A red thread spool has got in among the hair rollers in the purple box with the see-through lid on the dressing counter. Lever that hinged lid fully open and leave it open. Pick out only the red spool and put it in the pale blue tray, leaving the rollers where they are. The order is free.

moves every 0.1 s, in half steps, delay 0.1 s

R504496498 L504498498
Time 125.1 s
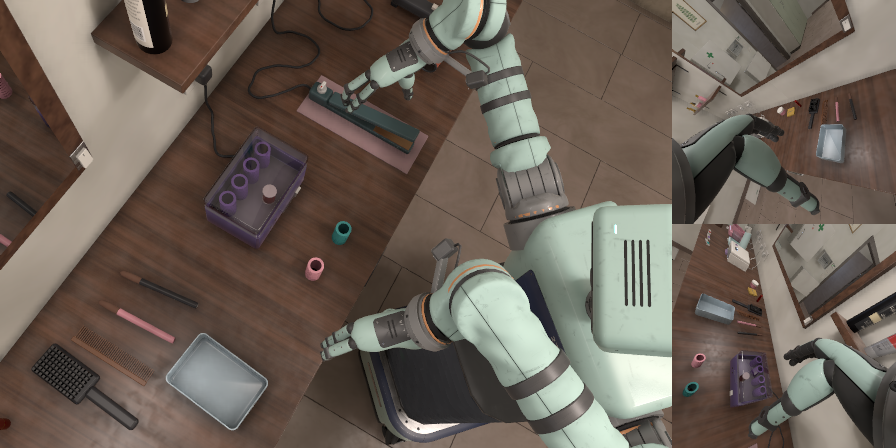C569 R542692371500600500404500473080t513490603i518589604m503590605e594700421 L533687278500600500596500527080t513510603i518411604m503411605e602652225

R506490499 L506490499
R507478500e504484500 L507476500e504484505
R507462500499500502500e510466504 L507462500501500503500e506468506
R510450499e512450503 L507450500e509458508
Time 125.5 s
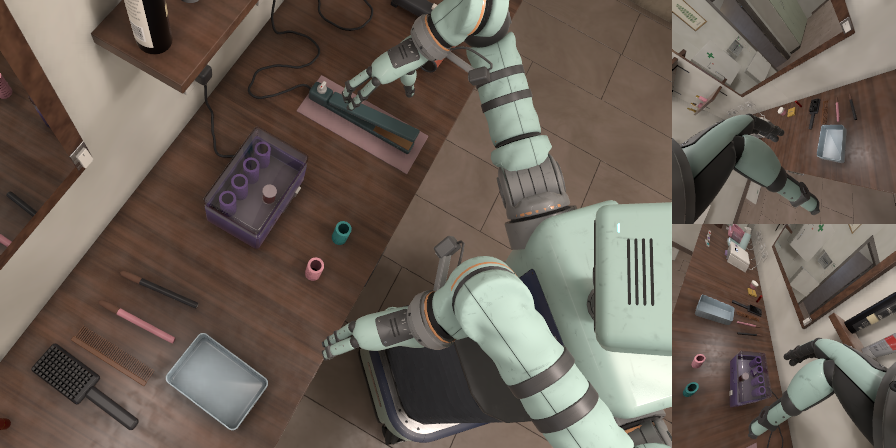C569 R543689372500600500404500473080t513490603i518589604m503590605e594699420 L534684278500600500596500527080t513510603i518411604m503411605e603650226

R508446498e510446499 L508446498e507458511
R504450498e509448501 L504450498e504462512
R501458498e511452502 L499458497e503464511
R498460499502500501500e511456502 L499464497e502464508
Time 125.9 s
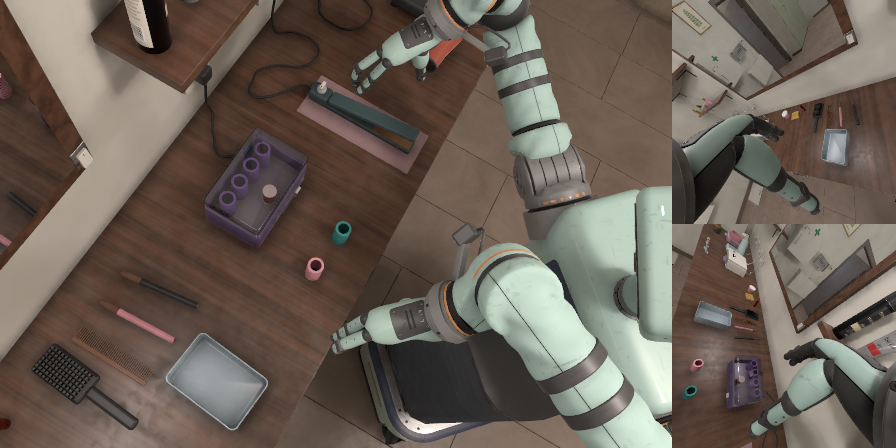C569 R544678372500600499404499472080t513490603i518589604m503590605e596687421 L535672278499600500596501527080t513510603i518411604m503411605e606641227

R499462497e511456502 L501464498e503464507
R504460498e511456502 L501462498e502464508
R504460498e511456502 L502460497e502464508
R501460498500500500500e509456501 L502462497500500500500e502464508
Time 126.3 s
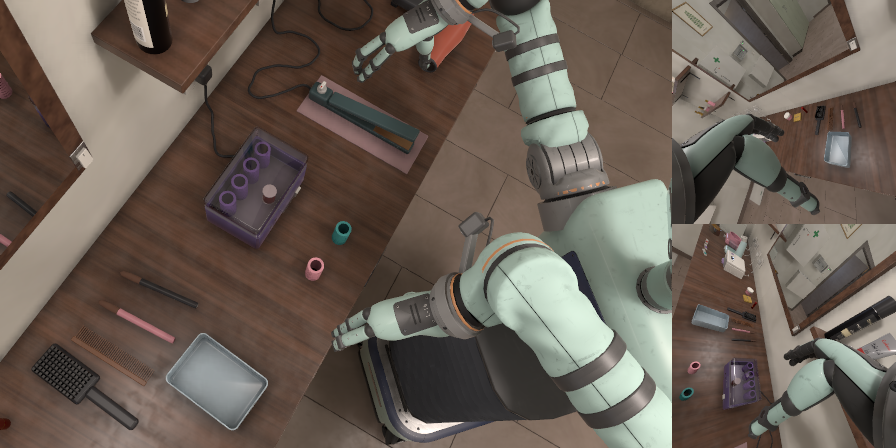C569 R543670372499600500404499472080t513490603i518589604m503590605e599677421 L534664278499600500596501527080t513510603i518411604m503411605e607633229

R499466497e508458503 L499468497e500466507
R499478497e507468504 L499480497e496472502
R499490497500500500500e502488504 L499492497
hold
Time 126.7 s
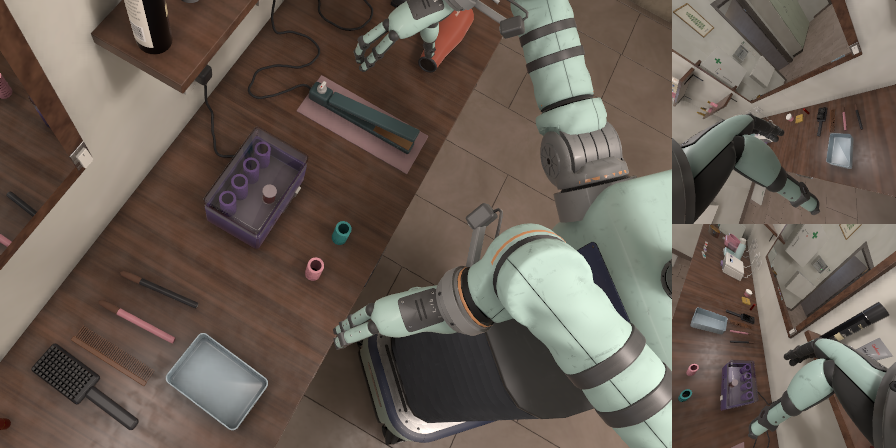C569 R542664371500600500404500473080t513490603i518589604m503590605e600668421 L534659278499600500596501527080t513510603i518411604m503411605e607625229

L502500497501500498500
hold
hold
hold
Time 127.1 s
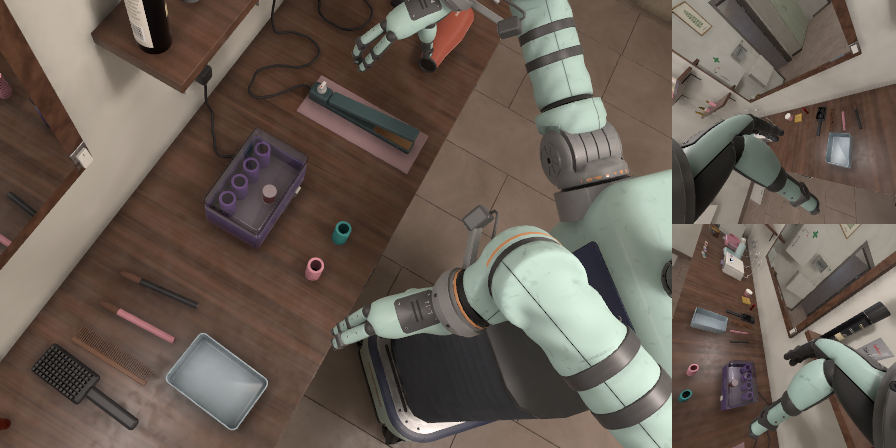C569 R542664371500600500404500473080t513490603i518589604m503590605e600668421 L533660278500600500596499527080t513510603i518411604m503411605e607625229

R505500496498498499500 L506494499
R500506493496496500500
R493514489491492499500
R487522483488486497500
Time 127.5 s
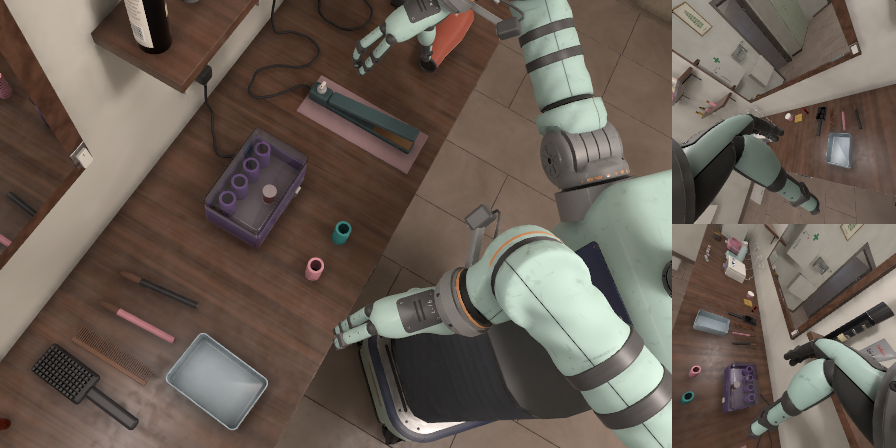C569 R542666370500600497405500470080t513490603i518589604m503590605e600668422 L534659278500600500596500527080t513510603i518411604m503411605e607625229

R482530477482482498500
R478536472477480500500
R472540469475478503500
R467542465470478507500
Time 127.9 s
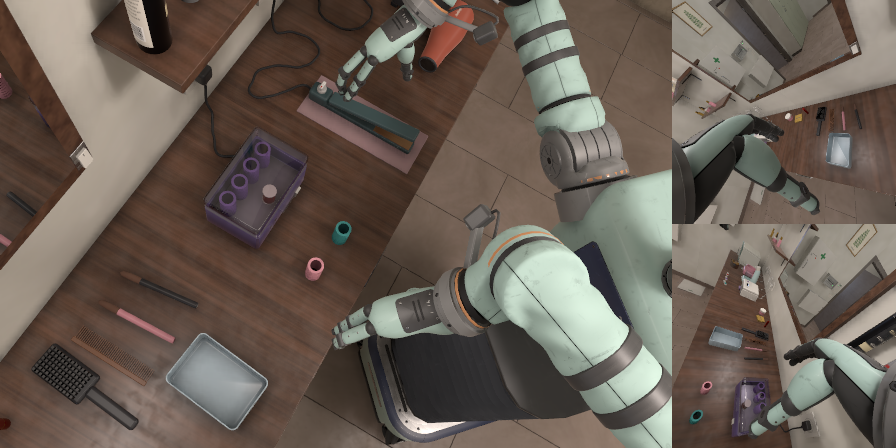C569 R537672366503599486409497459080t513490603i518589604m503590605e600673423 L533659278500600500596500527080t513510603i518411604m503411605e607625229

R461546464465478514500e499548509
R456548461463480522500e500552507
R451550462462484526500e500558507
R447550464461488532500e497566505
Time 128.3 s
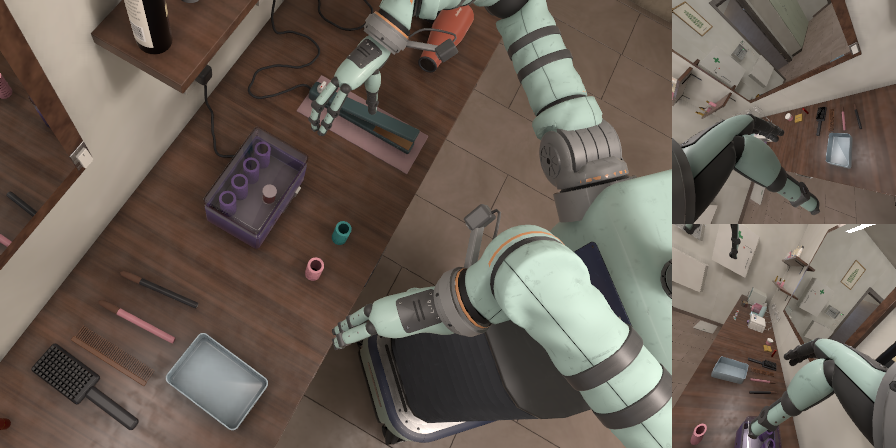C569 R527684356496591459419473448080t513490603i518589604m503590605e599683425 L533660278500600500596500527080t513510603i518411604m503411605e607625229

R445552468461494539500e497572501
R443558474464504543500e501576498
R444560479467514545500e501572494
R450562485472522544500e503568492
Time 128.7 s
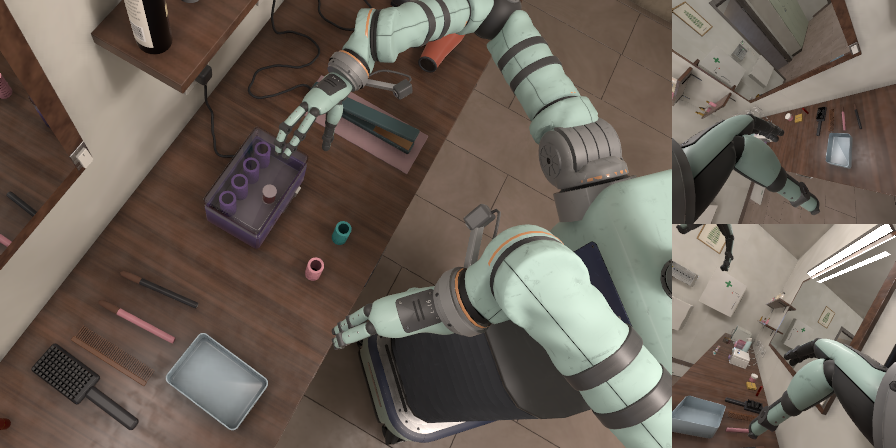C569 R514695350477575438431442456080t513490603i518589604m503590605e599697425 L533659278500600500596500527080t513510603i518411604m503411605e607625229

R456568491476530542500e503574488
R463574498480538539500e505574484
R475578503488546535500e507568481
R486582508493550526500e507566478
